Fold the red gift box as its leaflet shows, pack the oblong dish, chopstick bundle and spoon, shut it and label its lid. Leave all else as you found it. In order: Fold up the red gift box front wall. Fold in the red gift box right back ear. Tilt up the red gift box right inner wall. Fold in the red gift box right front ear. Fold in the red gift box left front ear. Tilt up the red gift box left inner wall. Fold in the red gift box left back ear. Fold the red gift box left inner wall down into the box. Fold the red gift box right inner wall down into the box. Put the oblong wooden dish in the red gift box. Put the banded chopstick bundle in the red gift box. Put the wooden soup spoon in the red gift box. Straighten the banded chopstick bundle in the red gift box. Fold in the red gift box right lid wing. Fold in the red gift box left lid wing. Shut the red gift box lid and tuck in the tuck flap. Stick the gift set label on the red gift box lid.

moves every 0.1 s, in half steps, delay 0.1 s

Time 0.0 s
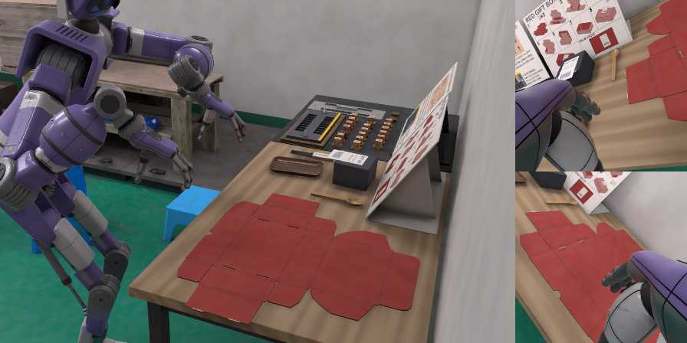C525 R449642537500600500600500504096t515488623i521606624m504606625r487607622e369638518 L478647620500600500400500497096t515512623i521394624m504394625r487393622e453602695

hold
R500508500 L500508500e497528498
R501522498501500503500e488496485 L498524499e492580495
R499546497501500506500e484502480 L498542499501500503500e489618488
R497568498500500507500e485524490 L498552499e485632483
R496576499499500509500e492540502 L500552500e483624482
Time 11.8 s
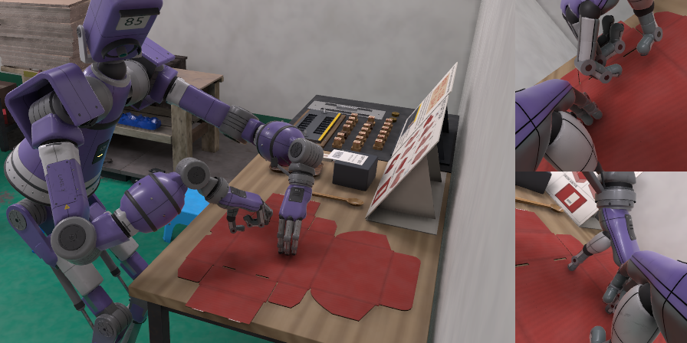C525 R504675536522598503597478513017t517523607i517568608m506544574r490540566e410661498 L526683542501600498525502597089t515505625i521402625m504401625r488401622e491638624

R507524493502500489500
R504514493t500503500i500498500 Lm499495500
Rt500503500
R503502499501500498500
R500500500500500500500t500500499i500498499 Lt500499500
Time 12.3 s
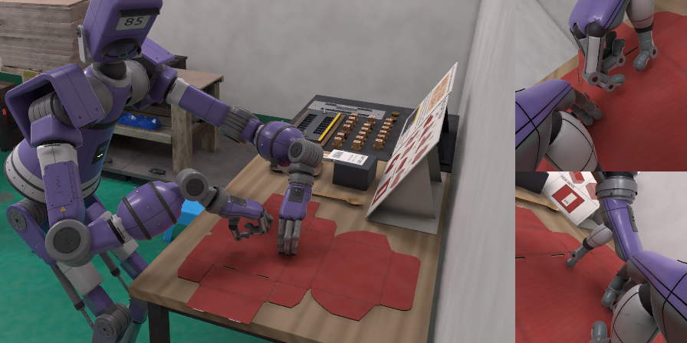C525 R505678535527596504595473513010t517529607i518565608m506544574r490540566e406663499 L526683542501600498525502597089t515505624i521402625m504401625r488401622e491638624

R493492503499500504500t500499499i500499499
R487482506499500509500t500497500i500503500
R482480510499500509500t500497500i499505500e512486489 Lt500499500m499496501
R475480513499500509500t500497500e507488490
R467488514t500496500i499504500
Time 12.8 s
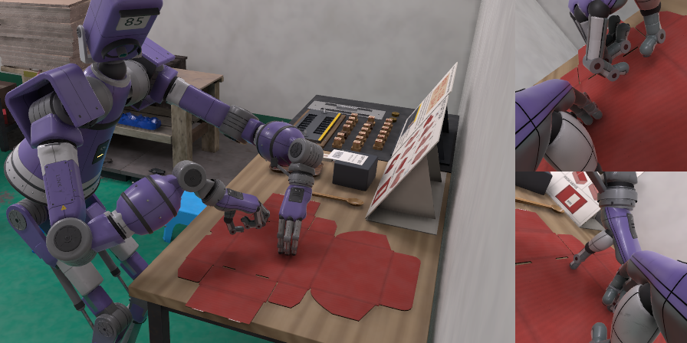C525 R502675537523597503596477513013t517527606i517567607m506544574r490540566e407662497 L526683542501600498525501597089t515505624i521402625m504401625r488401622e491638624

R460496517i500503500
R454508520t500497500i500503500
R457512518
R475510510
R493506503
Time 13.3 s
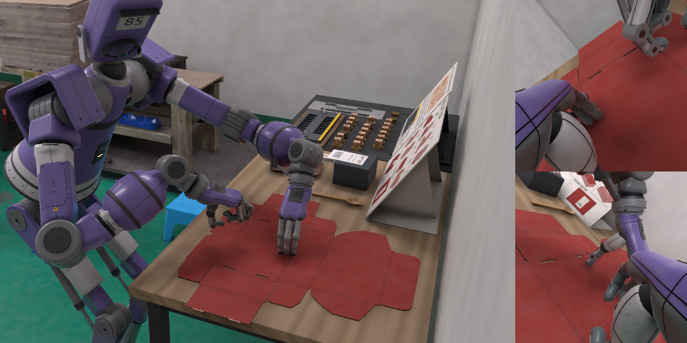C525 R490675542521598503597479513021t517522606i517572607m506544574r490540566e401663497 L526683542501600498525502597089t515505624i521402625m504401625r488401622e491638624

Lm499497501
Lm499497502
Lt500498501
hold
R504502498
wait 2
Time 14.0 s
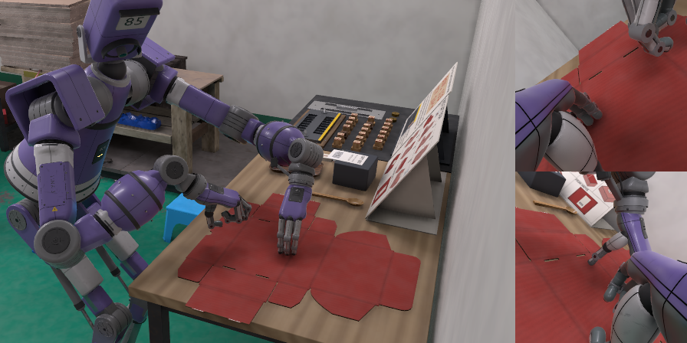C525 R490675542521598503597479513021t517522606i517572607m506544574r490540566e401663497 L526683542501600498525502597089t515505625i521402625m504401626r488401622e491638624

R497504501t500499500i500501500
R475512510499500504500t499496500i499503500
R452524519498500506500t499497500
R445534522499500509500t499496501i499504500 Lt500498500
R454542520498500511500
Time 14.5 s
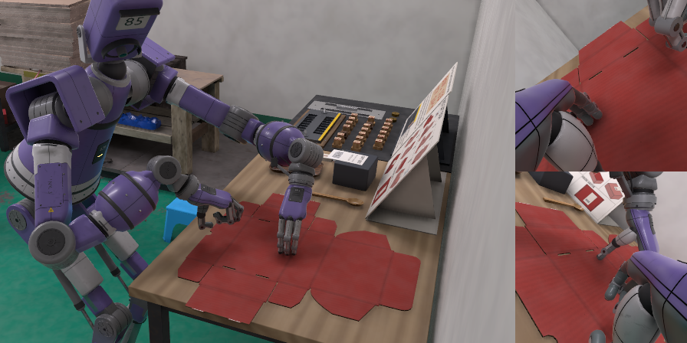C525 R484677544519598502597481513025t516519606i516575607m506544574r490540566e397664497 L526683542501600498525502597089t515505625i521402625m504401626r488401622e491638624

R475548510499500509500
R491550503500500507500t500499500i500501500 Lm499497501
R498532499 Lt501497500
R503512499
Lm499497500
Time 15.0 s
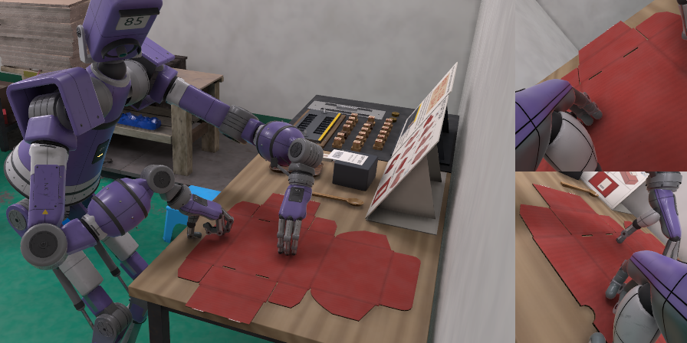C525 R477687547512599502598487513028t515517607i516578607m506544574r490540566e391666499 L526683542501600498525502597089t515505624i521402625m504401626r488401622e491638624

hold
hold
R508508495
R514508493 Lt501497501
R520508491t501499500 Lm499498501
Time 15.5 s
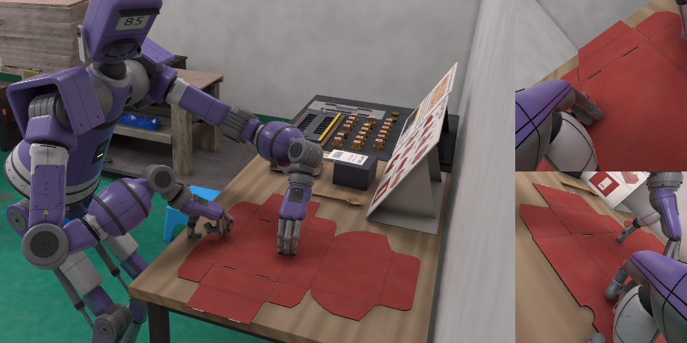C525 R477687547512599502598488513029t516516607i516578607m506544574r490540566e392666499 L526683542501600498525501597089t515505624i521402625m504400625r488401622e491638624

R519508493
R513508494 Lt501497501m500498502
Lm500499502
Rt499501500
Rt498502500
hold
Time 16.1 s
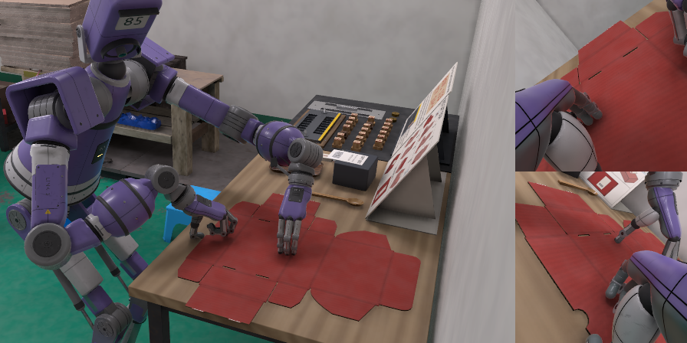C525 R479687546511599502598488513031t518514607i516578607m506544574r490540566e394666499 L526683542501600498525502597089t515505624i521402625m504401625r488401622e491638624

R509508497t497502499 Lt502497501
Rt497503499
R509506497
Rt496503499 Lt502497501m500499501
Rt496504499
hold
Rt496504499
hold
R510504495499500497500 Lt502497500
R510502495502500487500t496505498 Lm501499501
R508498495503500473500 Lm501500501
R503496495506500466500
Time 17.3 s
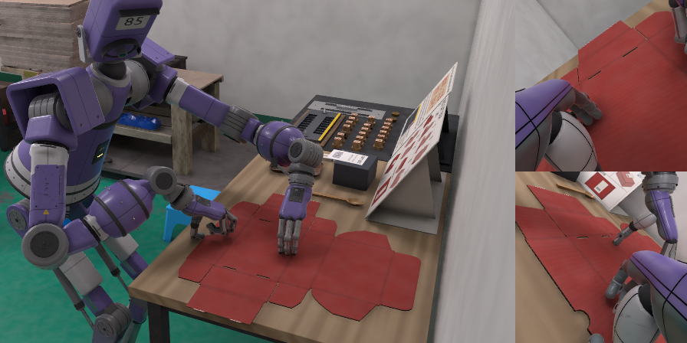C525 R480687546517599502598483513030t516516607i516578607m506544574r490540566e392666499 L526683542501600498524502597089t515505624i521402625m504400625r488401622e491638624

R505494496505500463500
R506492494505500463500
R506490494504498464500t497503499
R505490496502498475500e465496503
R508488495 Lm501501501
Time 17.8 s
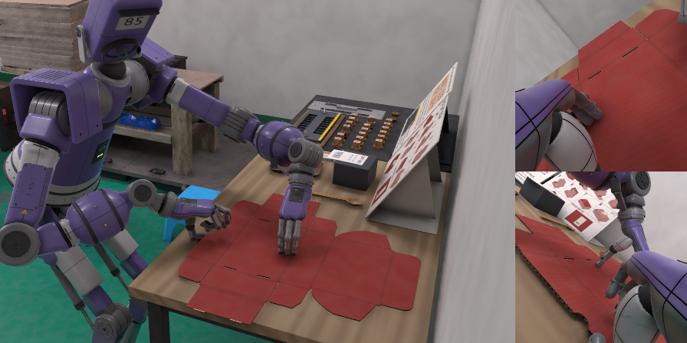C525 R480684546543590506589456512029t515516607i516578607m506544574r490540566e375667500 L526683542501600498524502597089t515505624i521402625m504401625r488401622e491638624

R510482495
R510476495t498502499
R509482497
R509490497t499502498 Lt503496501
hold
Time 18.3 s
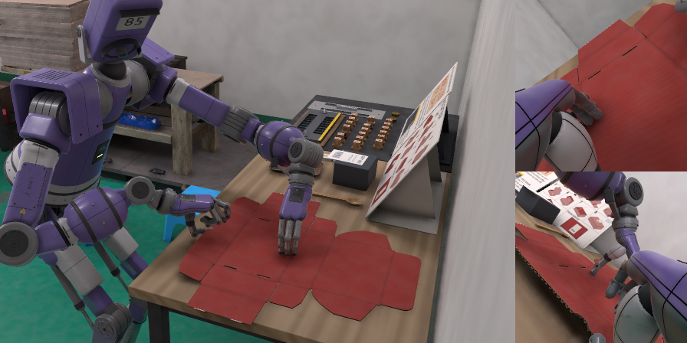C525 R480680546548588506587452512029t515516607i516578607m506544574r490540566e375666499 L526683542501600498524501597089t515505624i521402625m504401625r488401622e491638624

Lm501501502
R509496497t499502499
R516482494 Lm501502502
R526466489500500500500
R539458485498500506500
R550458482497500515500t499502499i500499500 Lm502502501
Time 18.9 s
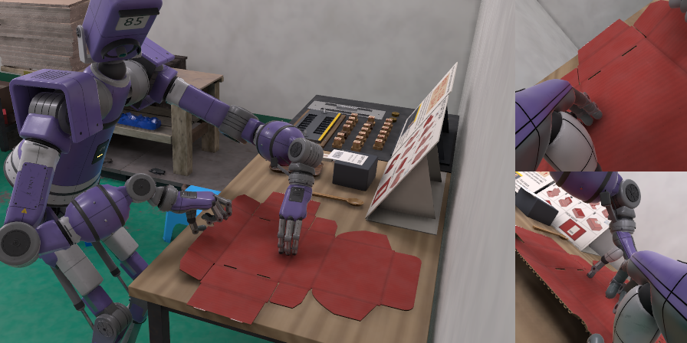C525 R481676545547588507587452512030t516515607i516578607m506544574r490540566e378665497 L526683542501600498524501597089t514505624i521402625m503401626r488401622e491638624

R558466480496500524500
R561476480496500528500i500498500 Lt503496501
R556488479496498528500t499503500 Lm503502501
R552496479495498526500t500507499i501495499m500500497r500500498
R546506480497500515500t500512498i502490497r500500497
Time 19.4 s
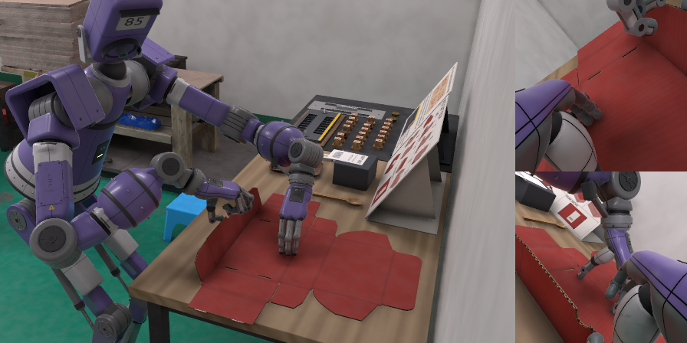C525 R493669541528596504595472513028t517516607i516576607m506544574r490540566e402660494 L527683542501600498524502597089t515505624i521402625m503401625r488401622e491638624

R544512481500500507500t500513497i502490496m500500497r500500497 Lm503503501
R540520483t500514497i501490497m500500497r500500497
R536526485t500509498i500496499m500500497r500500497
R528528487499500497500t500506499i500495500m500500497r500500497
R521528490500500493500t500506499i500497501m500500497r500501497
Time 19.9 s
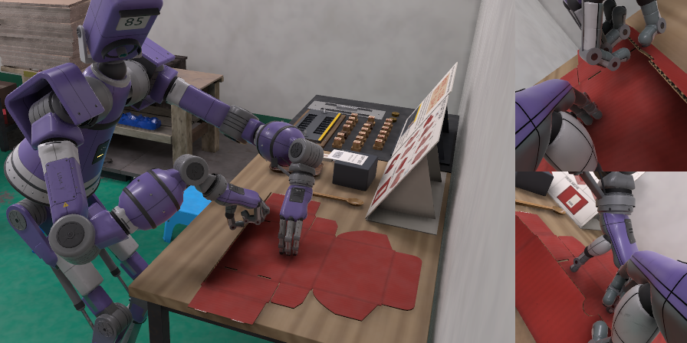C525 R503673536520598503597480514009t517529605i518563603m506544569r490540561e410659495 L527683542501600498524502597089t515505624i521402625m504401625r488401622e491638624

R514526493501500491500t501508498i501495500m500500497r500501497
R509524494502500489500i501496499m500500497
R508518495t500496503i499505504m500498505r500498507
Rt499494505m500499508r500498507 Lm502504502
Rt499493506r500499506
